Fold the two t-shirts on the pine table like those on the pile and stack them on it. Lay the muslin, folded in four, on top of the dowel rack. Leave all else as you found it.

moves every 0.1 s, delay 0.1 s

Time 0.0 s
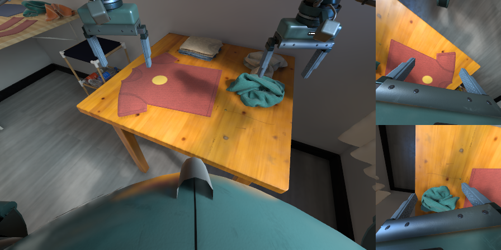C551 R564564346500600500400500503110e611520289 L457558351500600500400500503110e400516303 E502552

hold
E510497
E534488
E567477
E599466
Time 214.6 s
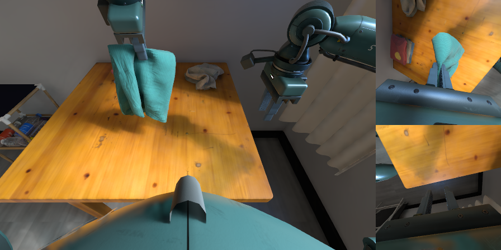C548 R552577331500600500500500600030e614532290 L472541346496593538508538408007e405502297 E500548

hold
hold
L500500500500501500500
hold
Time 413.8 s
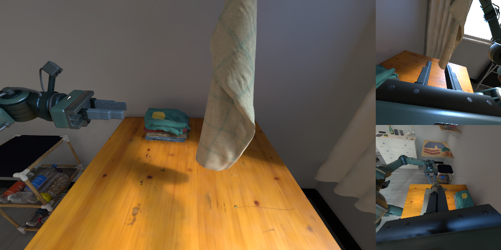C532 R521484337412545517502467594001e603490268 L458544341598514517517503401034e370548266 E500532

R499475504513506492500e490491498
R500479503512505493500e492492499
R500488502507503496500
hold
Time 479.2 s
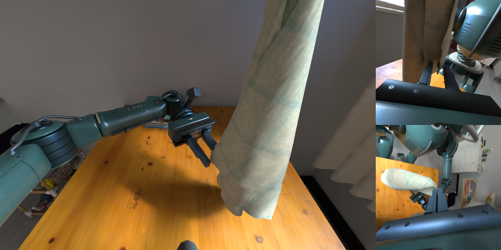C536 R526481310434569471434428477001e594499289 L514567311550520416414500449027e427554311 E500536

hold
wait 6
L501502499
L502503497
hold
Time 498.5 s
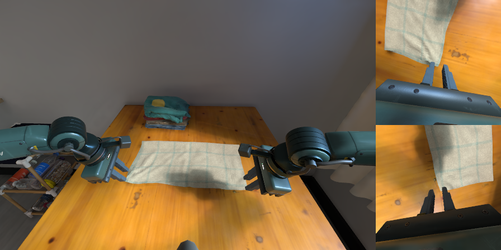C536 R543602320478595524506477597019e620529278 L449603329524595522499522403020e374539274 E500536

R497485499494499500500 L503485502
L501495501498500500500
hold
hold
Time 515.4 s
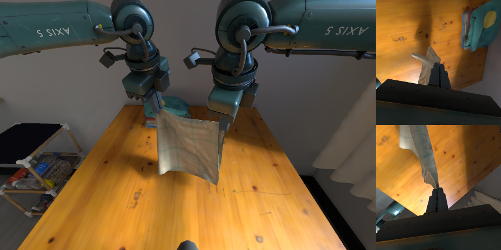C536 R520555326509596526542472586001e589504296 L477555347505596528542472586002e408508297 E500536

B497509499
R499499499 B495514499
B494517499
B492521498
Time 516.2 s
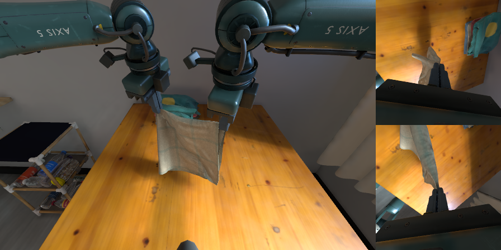C536 R520555326509596526542472586001e590504297 L477555347505596528542472586002e410508298 E500536

B488535497
B487536497
B487537497
B487538497
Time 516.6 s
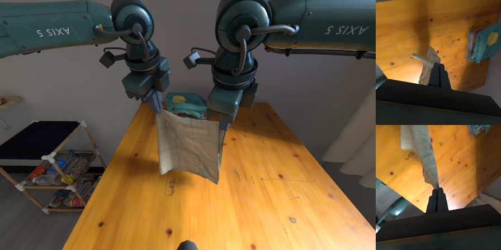C536 R520555326509596526542472586001e590504297 L477555347505596528542472586002e410508298 E500536

B486539497
B486538497
B487537497
B488536497
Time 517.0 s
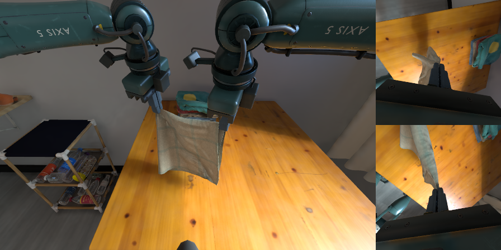C536 R520555326509596526542472586001e590504297 L477555347505596528542472586002e410508298 E500536

B488534497
B488531498
B489528498
B491525498
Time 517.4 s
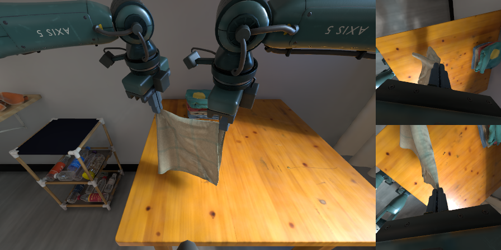C536 R520555326509596526542472586001e590504297 L477555347505596528542472586002e410508298 E500536

B493522498
B494519498
B494515499
B496511499
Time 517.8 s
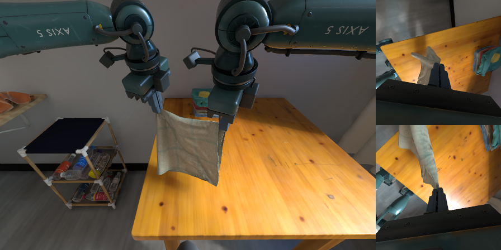C536 R520555326509596526542472586001e589504296 L477555347505596528542472586002e409508297 E500536

B498506500
B499503500
B500502500
B501505500
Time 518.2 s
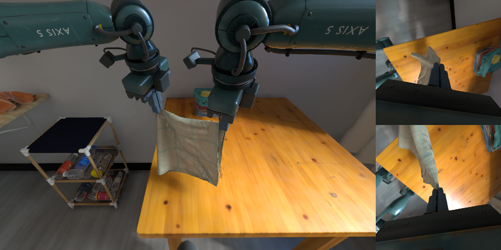C536 R520555326509596526542472586001e588504296 L477555347505596528542472586002e408508297 E500536

B502509500
B502514500
B503517500
B504521500
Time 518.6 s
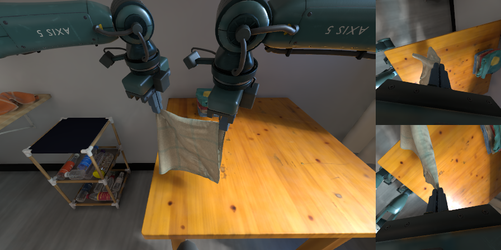C536 R520555326509596526542472586001e589504296 L477555347504596528542472586002e409508297 E500536

B504524500
B505526500
B505528500
B506531500
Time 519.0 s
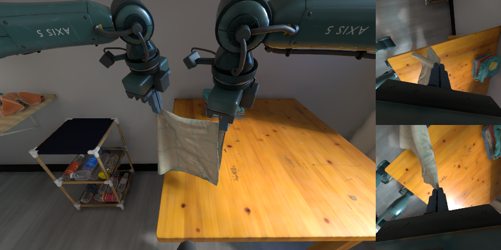C536 R520555326509596526542472586001e590504296 L477555347505596528542472586002e410508297 E500536

B506534501
B506536501
B506536500
B507537500
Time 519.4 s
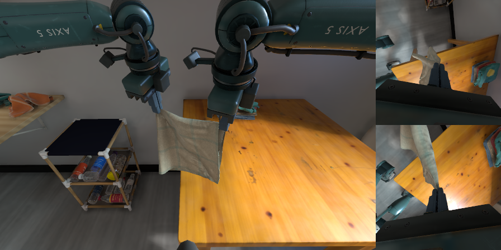C536 R520555326509596526542472586001e589504296 L477555347505596528542472586002e408508297 E500536

B507538500
B507539500
B507539500
B507539501
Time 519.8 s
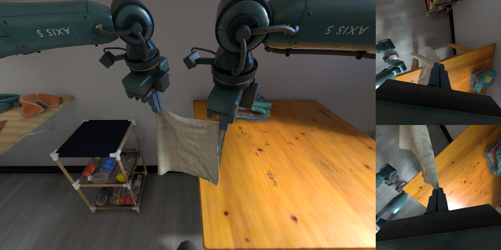C536 R520555326509596526542472586001e591504296 L477555347505596528542472586002e410508297 E500536

B507538501
B507536500
B506535500
B506534500
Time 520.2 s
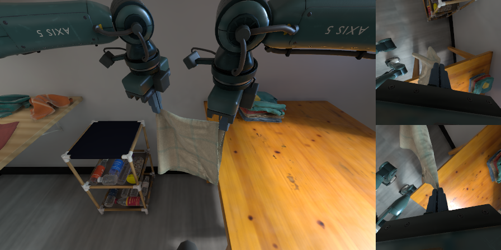C536 R520555326509596526542472586001e590504296 L477555347505596528542472586002e410508297 E500536

B506532500
B505529500
B505525501
B504523501
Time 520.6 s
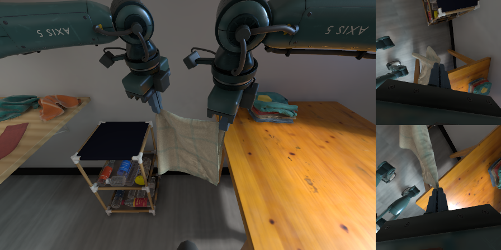C536 R520555326509596526542472586001e590504296 L477555347505596528542472586002e409508297 E500536

B504520500
B503517500
B502513500
B501509500
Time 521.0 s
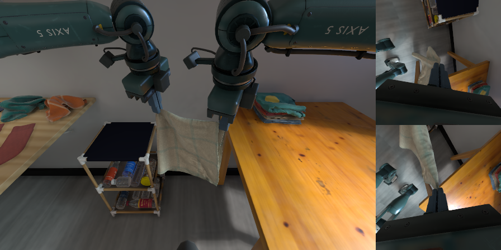C536 R520555326509596526542472586001e589504296 L477555347505596528542472586002e409508297 E500536

B501505500
hold
hold
hold
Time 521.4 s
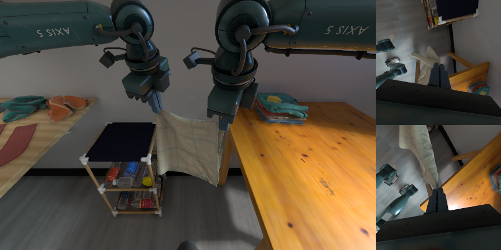C536 R520555326509596526542472586001e588504296 L477555347505596528542472586002e408508297 E500536

hold
hold
hold
hold
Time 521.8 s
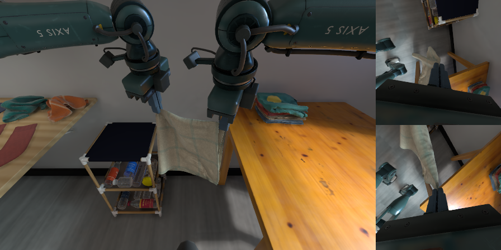C536 R520555326509596526542472586001e588504296 L477555347505596528542472586002e408508297 E500536

hold
hold
hold
hold
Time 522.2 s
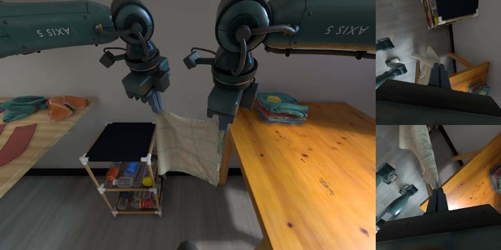C536 R520555326509596526542472586001e588504296 L477555347505596528542472586002e408508297 E500536

hold
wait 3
B502502500
B507506499
B514513497
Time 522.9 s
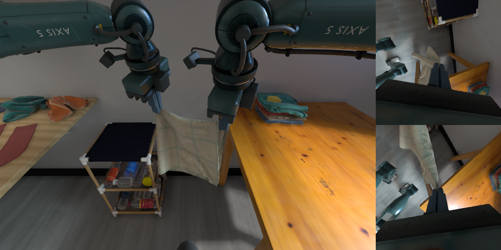C536 R520555326509596526542472586001e588504296 L477555347505596528542472586002e408508297 E500536

B521519495
B526524495
B531528494
B534531493
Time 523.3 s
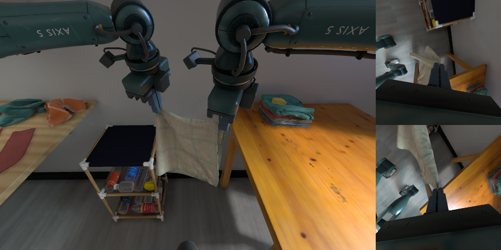C536 R520555326509596527542472586001e588504296 L477555347504596528542472586002e408508297 E500536

B537534493
B538535493
B539535492
B538534492
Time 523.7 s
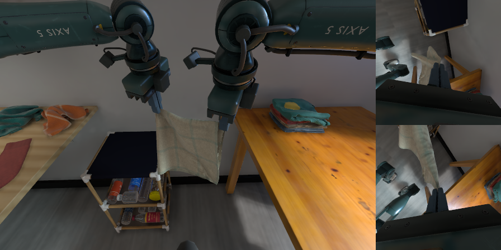C536 R520555326509596526542472586001e589504296 L477555347505596528542472586002e408508297 E500536

B535532493
B531529494
B527525495
B522520495
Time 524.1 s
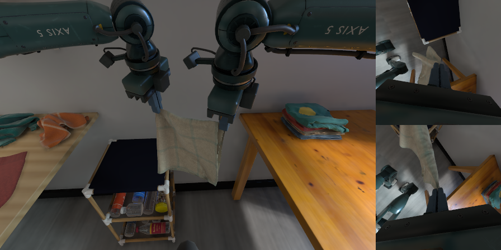C536 R520555326509596526542472586001e589504296 L477555347505596528542472586002e408508297 E500536

B517515496
B510509498
hold
B501501500
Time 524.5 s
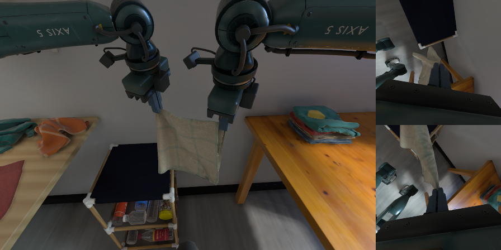C536 R520555326509596526542472586001e589504296 L477555347505596528542473586002e408508297 E500536

hold
B502502500
B503503500
B503503499
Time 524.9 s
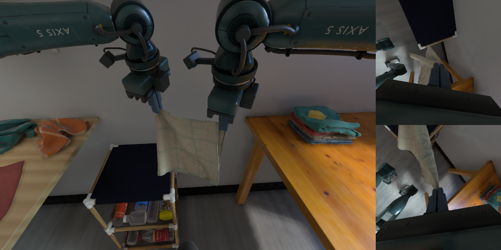C536 R520555326509596526542472586001e588504296 L477555347505596528542472586002e408508297 E500536

B504503499
B505504499
B505505499
B505506499
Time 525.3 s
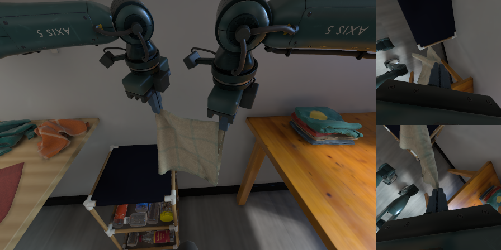C536 R520555326509596526542472586001e588504296 L477555347505596528542472586002e408508297 E500536

B506506499
B507506499
B507506498
B507506498
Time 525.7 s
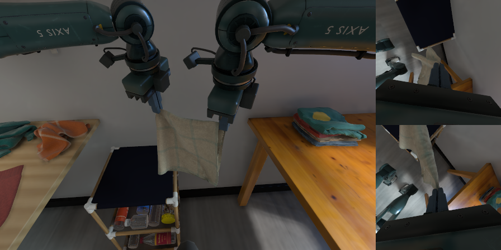C536 R520555326509596526542472586001e588504296 L477555347505596528542472586002e408508297 E500536

B507506499
B507507499
B508507498
B508508498
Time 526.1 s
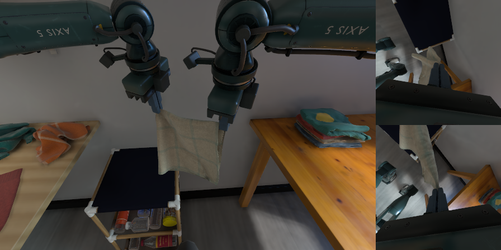C536 R520555326509596526542472586001e588504296 L477555347505596528542472586002e408508297 E500536

B508508499
B508507499
B508507498
B508507498
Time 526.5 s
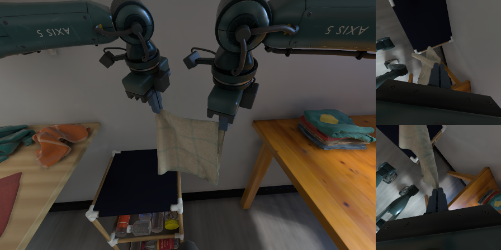C536 R520555326509596526542472586001e589504296 L477555347505596528542472586002e408508297 E500536

B507507499
B507507499
B507506498
B507506498
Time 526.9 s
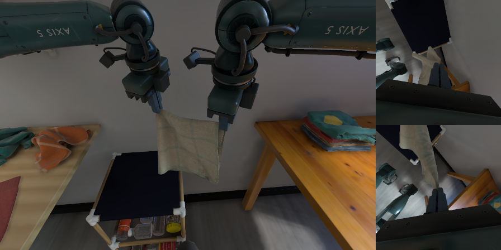C536 R520555326509596526542472586001e588504296 L477555347505596528542472586002e408508297 E500536

B506506499
B506505499
B505505499
B505504499
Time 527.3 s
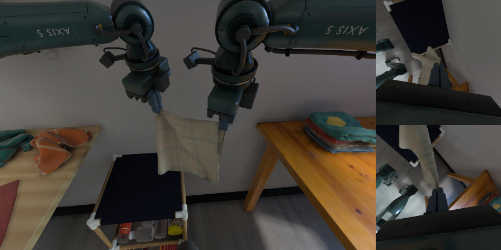C536 R520555326509596526542472586001e589504296 L477555347505596528542472586002e408508297 E500536

B504504499
B503503499
B503503500
hold
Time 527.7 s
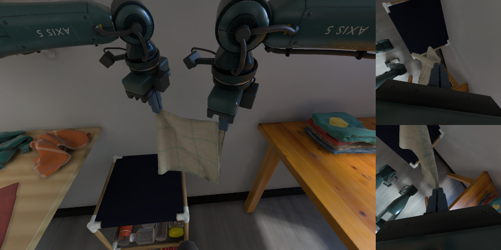C536 R520555326509596526542472586001e588504296 L477555347505596528542472586002e408508297 E500536

B501501500
hold
hold
hold
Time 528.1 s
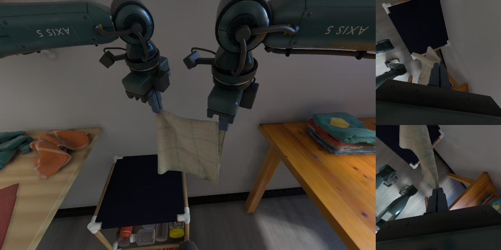C536 R520555326509596526542472586001e588504296 L477555347505596528542472586002e408508297 E500536

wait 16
R500504500e500504500 L500504500e500504500
R500512500e500512500 L500512500e500512500
R500519500e500519500 L500520500e500519500
R500524500e500523501 L500525500e500523500
R500527500e500524501 L500527500e499524501
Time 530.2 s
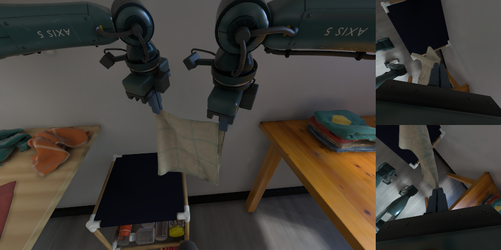C536 R520555326509596526542472586001e588504296 L477556347505596528542472586002e408508297 E500536

R500524500e500522500 L500523500e500522500
R500522500e500522500 L500522500e500522500
R500521500e500522500 L500521500e500522500
R500521500e500521500 L500521500e500521500
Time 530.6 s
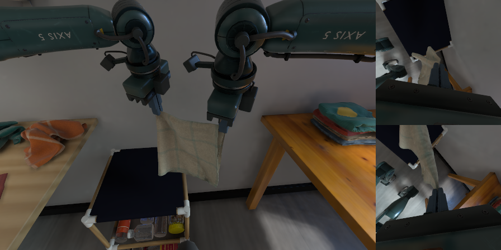C536 R520556326509596526542472586001e589505296 L477557347505596528542472586002e408508297 E500536

R500520500e500520500 L500519500e500520500
R500517500e500519499 L500516500e500519499
R500510500e500514499 L500510500e501514499
hold
